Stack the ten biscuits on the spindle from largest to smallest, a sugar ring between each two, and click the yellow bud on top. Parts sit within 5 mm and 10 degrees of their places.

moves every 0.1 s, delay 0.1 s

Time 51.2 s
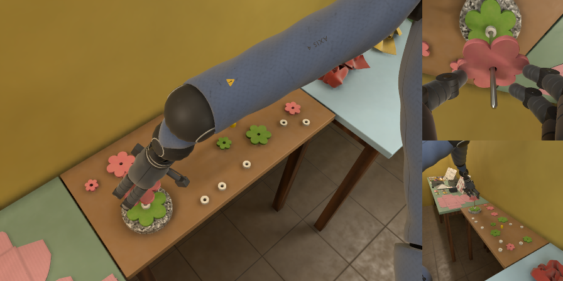C555 R456684349456588517454493412069t500452677i515552678m485535677e586573376

R501534498e492526512
R501531498e493524511
R501524498e495520509
R501517499e497516507
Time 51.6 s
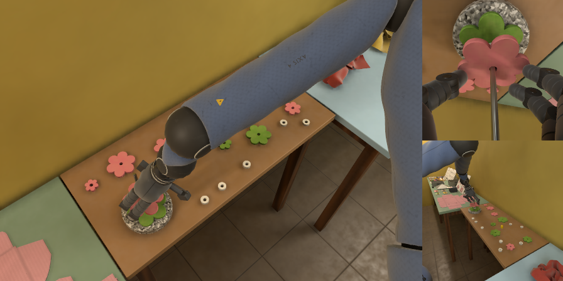C555 R456700349456588517453493412068t500453677i515552678m485535677e582581380

R501511499e499512505
R501507498
hold
hold
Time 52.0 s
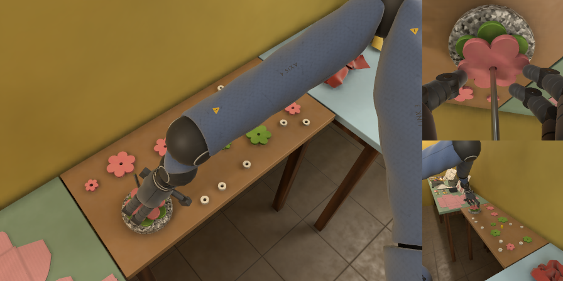C555 R456704349456588517454493412068t500453677i515551678m485535677e581583381

R501499499
hold
Rt500505499i500491499m500505500
R501498499t500498500i500497500m500512501
Rt500493500i500501500m500517501
R500497499t500492500i500502500m500514501
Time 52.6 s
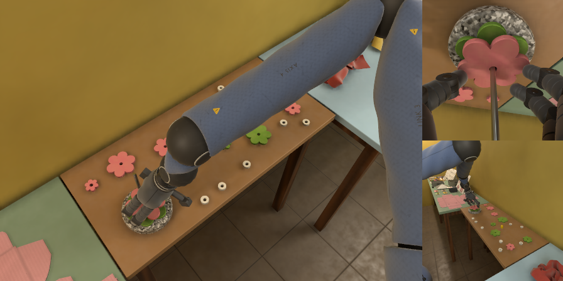C555 R456704349456588517454493412072t500452677i515551678m485542678e581583381

R500496499t500492500i500504500
R500494499t500497500i500503500m500504500
R501487499i500501500
R501476499t500501500
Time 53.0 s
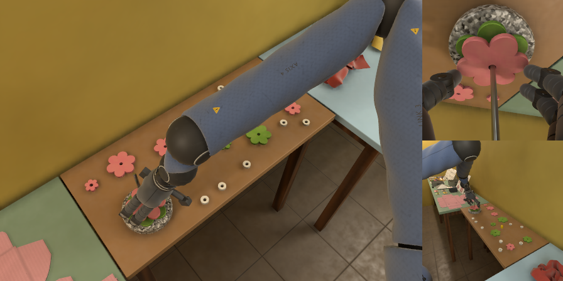C555 R456703349456588517454493412087t500444677i515554678m485553678e582582380

R500462498
R500452498
R501447499
R500446499e516475486
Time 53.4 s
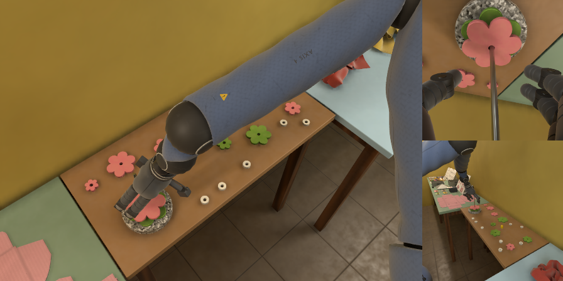C555 R456686349456588517454493412086t500445677i515554678m485553678e588572376

R500448499e514475486
R500451499e513478487
R500462500
R500474499
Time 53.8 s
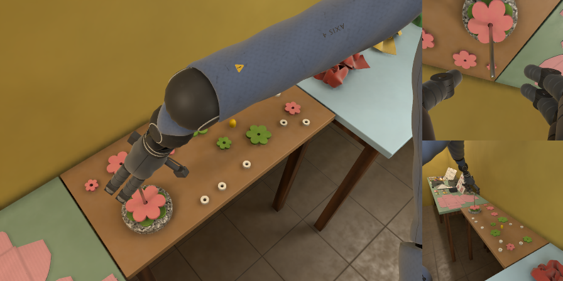C555 R456665349456588517454493412086t500445677i515554678m485553678e593562370

R500487499
hold
hold
R501498499
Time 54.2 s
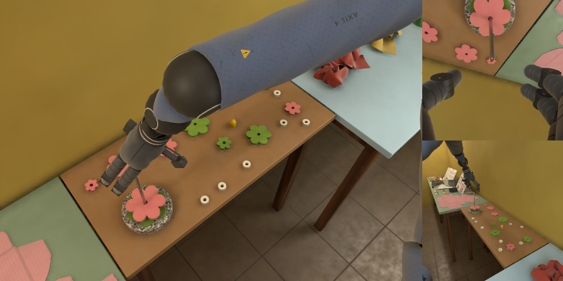C555 R456661349456588516454493412086t500445677i515554678m485553678e594560368

hold
hold
hold
R501498498
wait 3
Rt500498500i500502500m500502500
Rt500489503i500511502m500511502
Rt500477503i500524502m500524502
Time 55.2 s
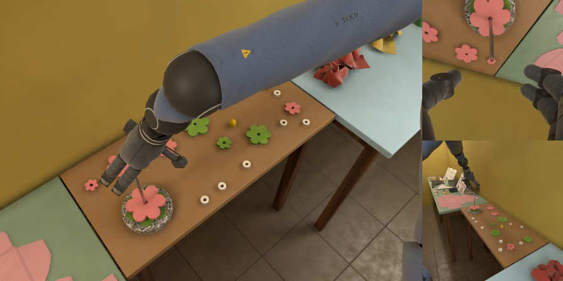C555 R456660349456588516454493412092t500442677i515556679m485556679e594560368

Rt500472501i500527501m500527501
Rt500476498i500526498m500526498
Rt500487498m500517497
Rt500490497i500509498m500509498
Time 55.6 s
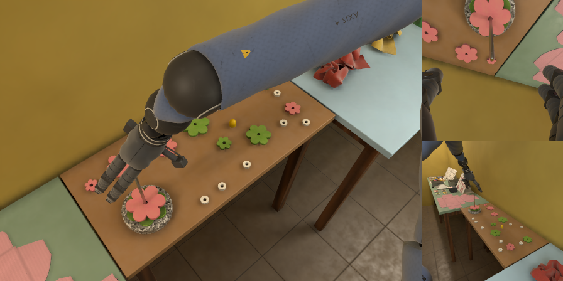C555 R456660349456588516454493412152t500412678i515587679m485587679e594560368

hold
Rt500497499
R501494499t500509500i500492500m500491500
R502487499t500513501i500488500m500488500
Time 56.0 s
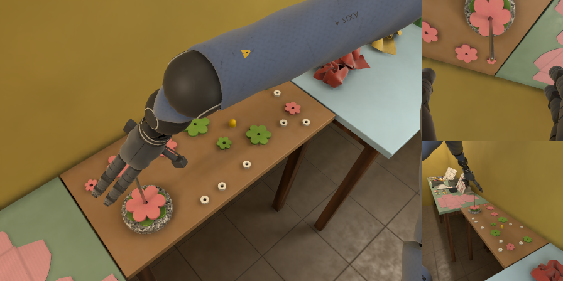C555 R456660349456588516454493412152t500409677i515589678m485588678e594560368

R509486503t500512500i500489500m500488500
R519490509499501500500t500509499i500490499m500489499
R528500514499502500500t500507500i500489500m500489500
R532512516499502500500t500506500i500489500m500489500e535517503
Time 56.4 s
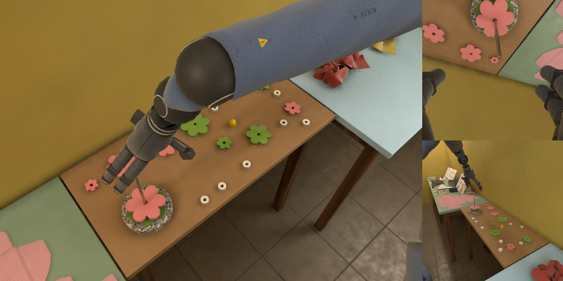C555 R463657353456588516453492412127t500424677i515573678m485572678e604564369

R533520516498502500500t500506500i500488500m500488500e536515500
R533523515498503500500t500507500i500488500m500488500e535517500
R533524515499503500500t500507500i500489500m500488500
R532525515499503500500t500508500i500488500m500488500
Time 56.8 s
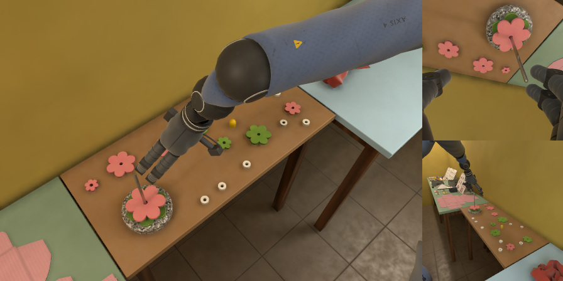C555 R477667360456588515450489414105t500432677i515559678m485558678e620570369

R531524515498503500500t500509500i500488500m500488500
R532525516498503499500t500509500i500488497m500488495
R532525515499502499500t500509499i500488491m500488489
R532525515499503500500t500509500i500488486m500487484
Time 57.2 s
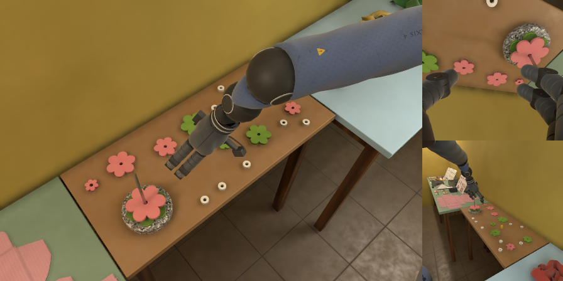C555 R490679367456589514447487416080t500442677i515544675m485543674e633574365

R532524515499503500500t500509500i500488485m500489487
R532524515498503500500t500512494i500489490m500489492
R532525515498503500500t500512490i500490495m500490497
R531525516498502500500t500512486i500492499m500494499
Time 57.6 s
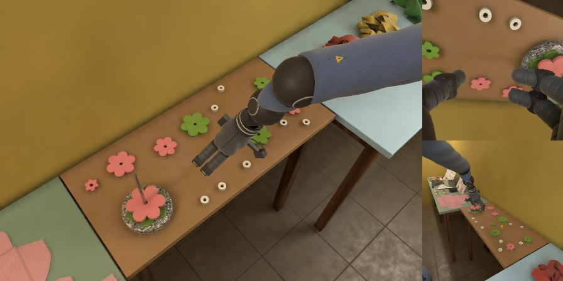C555 R504690374456589514443485419052t500456672i515530661m485529661e644575360

R531525516499502500500t500512487m500495500
R532525515499503500500t500510491i500497500m500498500
R531525514499503500500t500508496
R529526515499502500500t500506499
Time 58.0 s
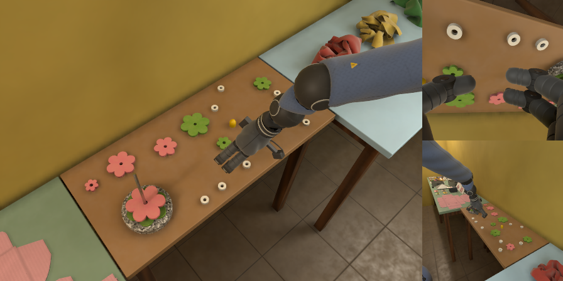C555 R517702381457589513441483421034t500469659i515525660m485525660e652576355

R525528513499501500500t500505500
R521529510499501500500
R514525506
R507518502
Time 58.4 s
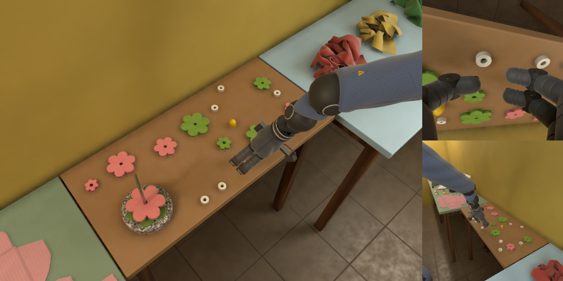C555 R526714386456589512440481422029t500473659i515525660m485525660e655579355

R502510500
hold
hold
hold
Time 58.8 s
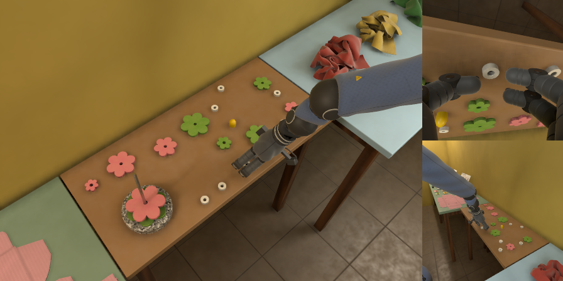C555 R527717386457589512440481422029t500474659i515525660m485525660e654580356

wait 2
R498499500
hold
R499499499
hold
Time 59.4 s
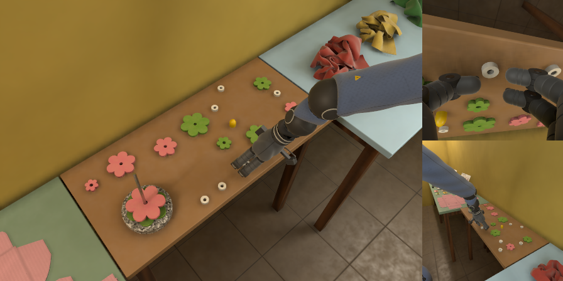C555 R526718387457589512440481422029t500474659i515525660m485525660e654580356

hold
R500506500t500503500i500495500m500495500
R501511501t500504500
R501508500i500495500m500495500
R500502499t500504500i500494500m500494500
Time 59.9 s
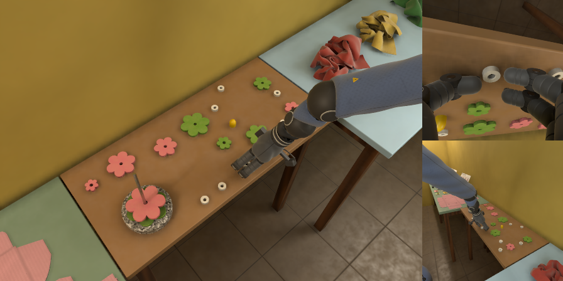C555 R527721387457589512440481423023t500476659i515521660m485521660e653581357

Ri500495500m500495500
Rt500503500i500495500m500495500
Rt500503500i500495500m500494500
Rt500499500i500499500m500495500
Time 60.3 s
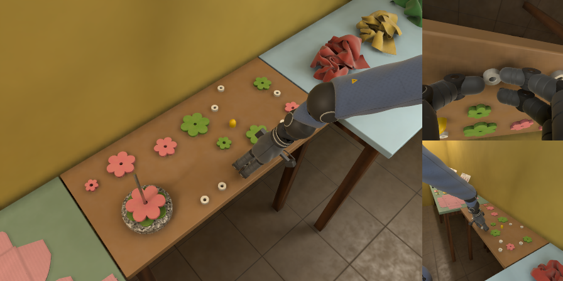C555 R526721387457589512440481423015t500479659i515518660m485516660e653581358

Rm500494500
Rm500494499
Rt500502499i500498499m500499499
Rt500505499i500497499m500499499
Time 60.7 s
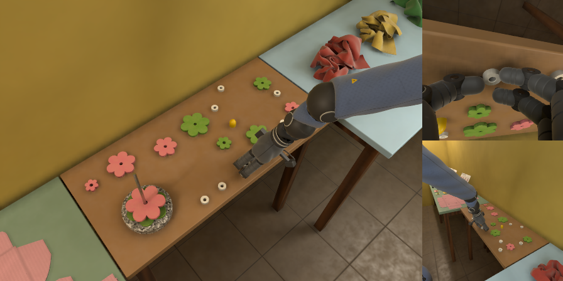C555 R526721387457589512440481423012t500478659i515517660m485509660e653581358

hold
R500499499t500505498i500495499m500499499
Ri500494498m500498499
R499497499t500506498i500493498
R498489498t500506497m500498499
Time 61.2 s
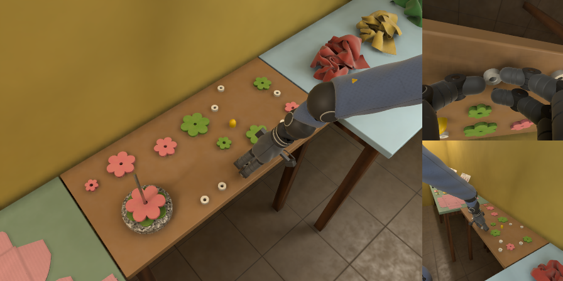C555 R527721387457589512440481423011t500480659i515518661m485508659e653581358

R495480496t500507497i500492497m500498499
R486470491t500505498m500499500
R477465487t500504498i500492496
R469464484
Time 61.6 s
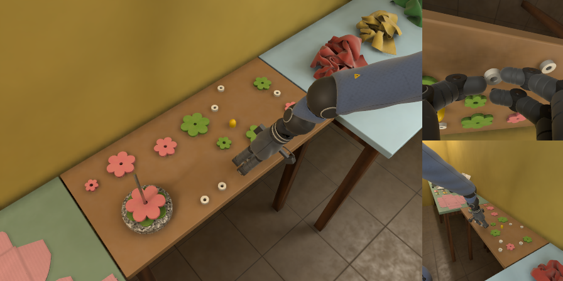C555 R522711385456589512440481423009t500481659i515519662m485507658e652578356

R464466481t500505497
R463468480t500506497i500491496m500499500
R462468480m500498499
R462468480t500507496i500490495e475506517
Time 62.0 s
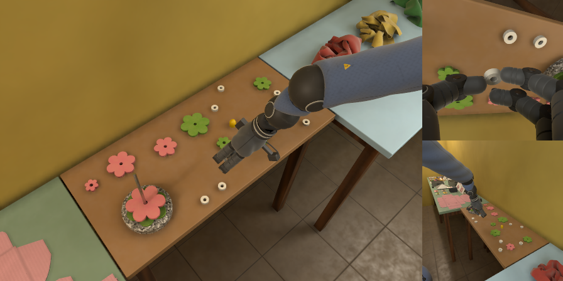C555 R507697377457589512439481423009t500481659i515518662m485506659e644577361

R463468480t500508496i500489495m500498499e474507517
R463468480
R463469480i500488494m500498499
R463468480
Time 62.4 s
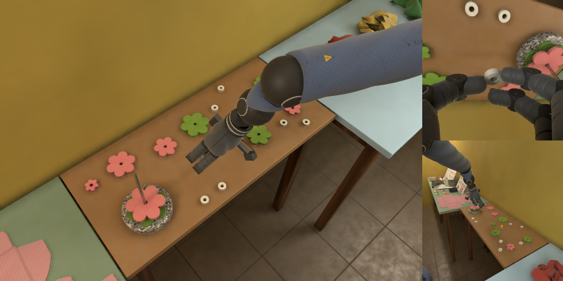C555 R491683369457589512439481423008t500481659i515519662m485504658e632579368

R463468480
R465469480
R466471481501500500500e462510516
R469474482m500501500e464511515
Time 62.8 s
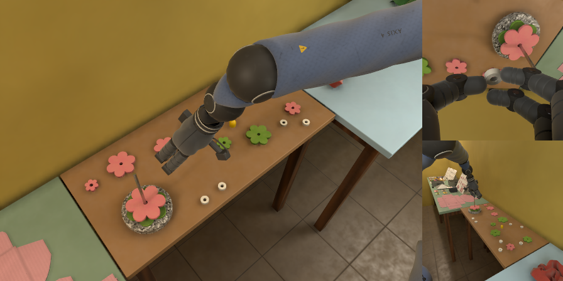C555 R476670361457589512439481423007t500481660i515519662m485503657e615581375

R473479485e469503509
R476481486e474491502
R476484486t500505497i500490495m500502501
R476489486t500504498i500491496e476477493
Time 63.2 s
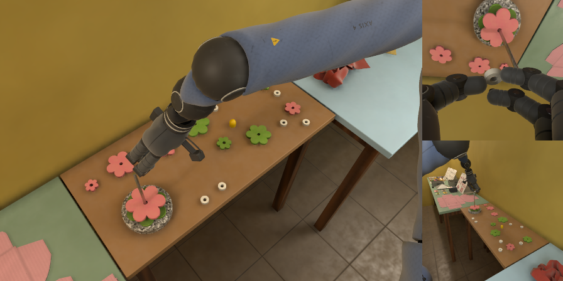C555 R464662355457589513439482423008t500481660i515519662m485504657e601576376

R476493486e478468487
R484501489m500501501e485480491
R493509494t500506497i500490495e494501501
R500509499e500511506
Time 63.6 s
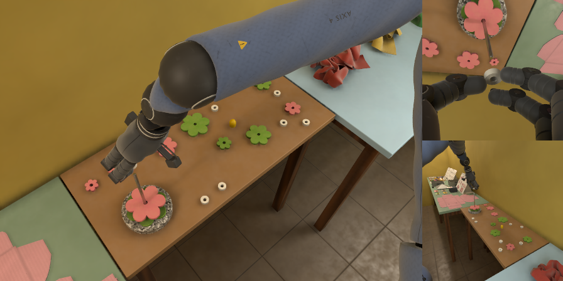C555 R455661350458590513439483423009t500481660i515518662m485506658e593566372

Rt500504498i500491496
R501499499
hold
Ri500492496
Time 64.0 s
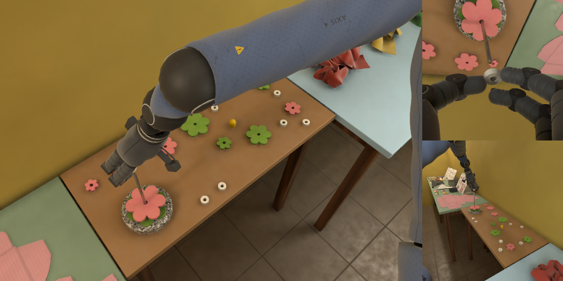C555 R455663350457589513439482423009t500481660i515518662m485506658e593567373

hold
hold
R503498499
hold
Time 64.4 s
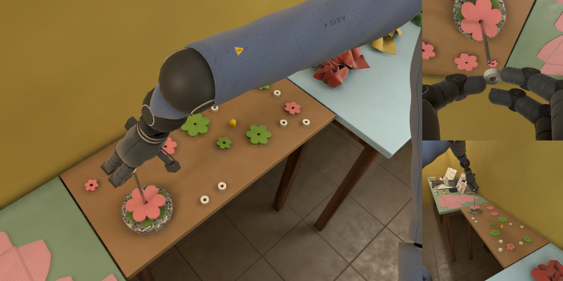C555 R455663350457589513439482423009t500480660i515518662m485506658e593567373

hold
hold
R500505498
R500510498
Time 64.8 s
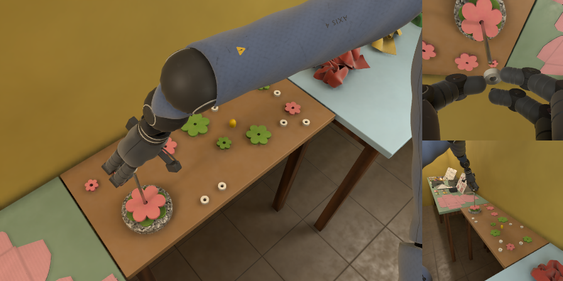C555 R455664350457589513439482423009t500480660i515518662m485506658e593568373

R501511499
R501508499
R501507498
R501506498
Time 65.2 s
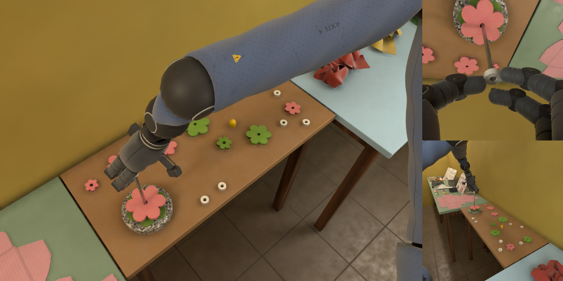C555 R455669350457589513439482423009t500480660i515518662m485506658e592570374

R501506498
R500508499
R500511499t500505497
R500515499
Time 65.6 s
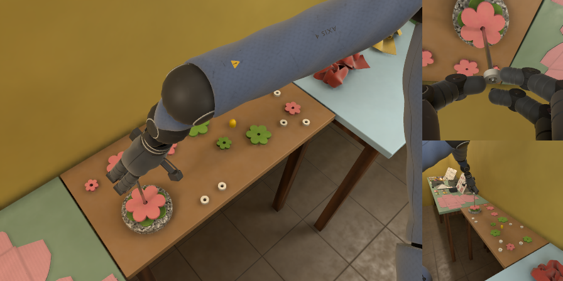C555 R455673350457589513439482423009t500480660i515518661m485506658e591572376

R500523499t500506497i500492496
R500530500i500491496m500499500
R500536500t500507496
R500539499t500508496i500490495m500498499
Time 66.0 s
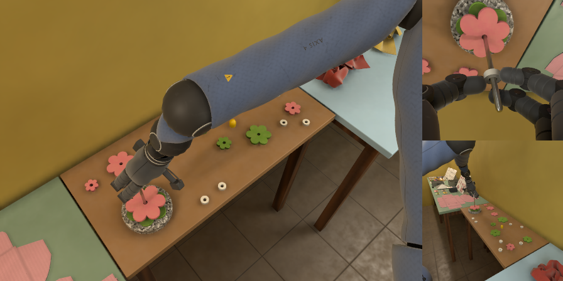C555 R455686350457589513439482423009t500481660i515518662m485505658e588579379

R501538499t500506497i500491496m500501500e493525511
R501537498m500501500e493525510
R501530498t500505498i500492496e494522508
R501523498e498519507
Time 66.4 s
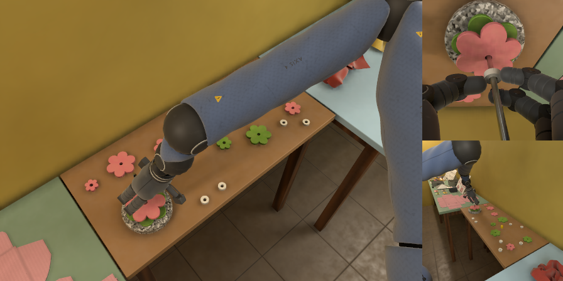C555 R455702350457589513439482423009t500481660i515518662m485506658e583588383

R501515499t500505497
R501509499
R500503499
hold
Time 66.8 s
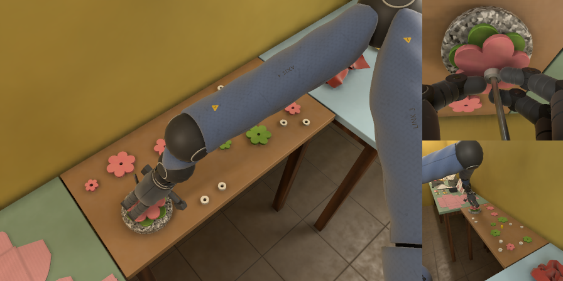C555 R455707350457589513439482423009t500481659i515518662m485506658e582591384

Ri500491495
Rt500506497i500490495m500499500
Rt500505498i500492496
R501500498t500502499i500497499m500499500
R501501498t500499500i500501500m500501500
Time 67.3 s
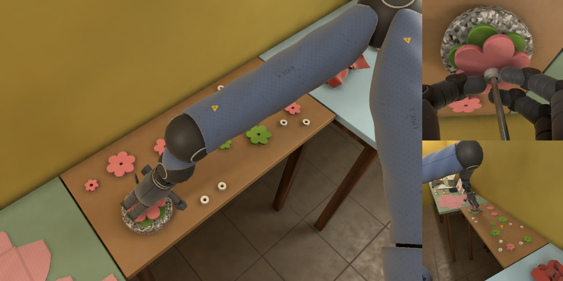C555 R455707350457589513439482423008t500481659i515518662m485505658e582591384

Rt500498500i500502500m500503500
Rt500496500i500504500m500505500
R501499499t500495500i500506501m500506500
R501497499t500493500i500508500m500514501
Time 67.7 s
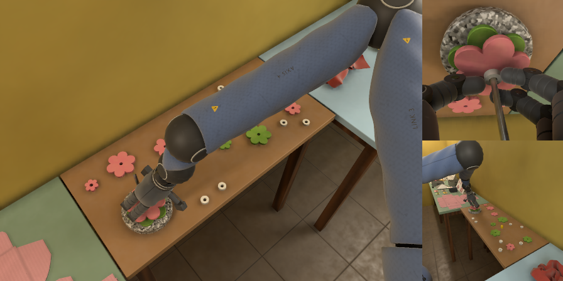C555 R455708350457589513439482423015t500478659i515520661m485509658e582591384

R501490499t500494500
R500480499t500498499i500502499m500510501
R500467499t500502499i500497499
R500458498t500503500m500502501
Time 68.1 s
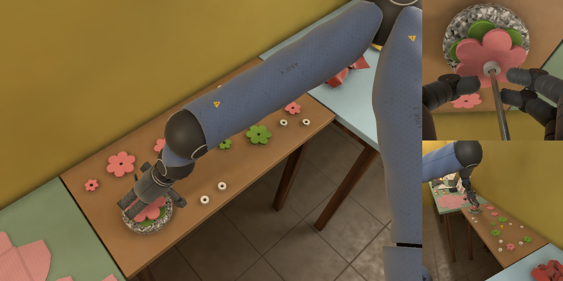C555 R455700350457589513439482423027t500474658i515525661m485521659e585587382

R500453499
R500451499e513476490
R501451499t500501500e512476489
R500451499e512477489
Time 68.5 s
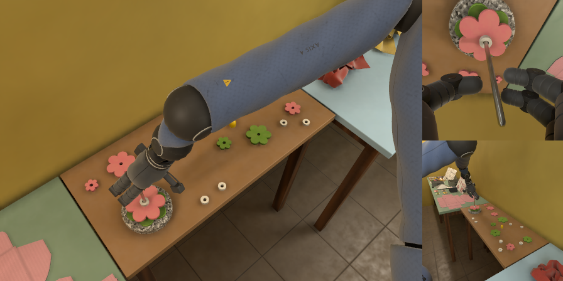C555 R455680350456589513439482423024t500476659i515523660m485522660e590576377

R500454499
R500458500
R500469499
R500478499
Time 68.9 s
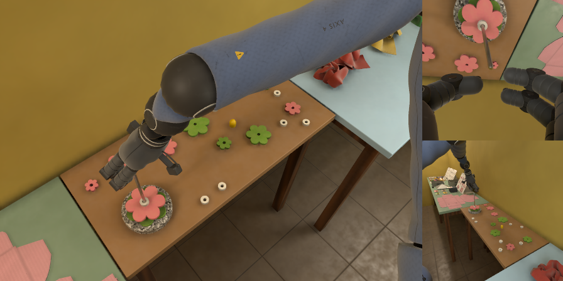C555 R455663350457589513439482423024t500476659i515523660m485522660e593567373

R501489499
hold
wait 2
Rt500492507i500507507m500508507
Rt500474518i500528518m500529518
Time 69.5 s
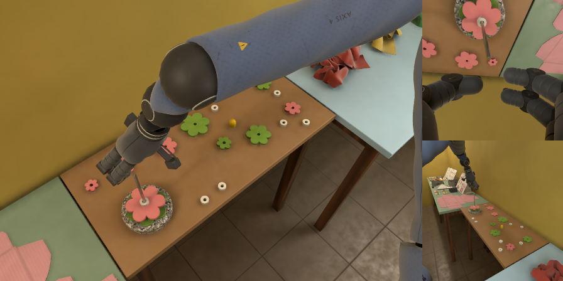C555 R455660350457589513439482423024t500476659i515523660m485522660e594566372

Rt500447520i500546519m500547519
Rt500442511i500554511m500554511
hold
Rt500478496i500520499m500520499
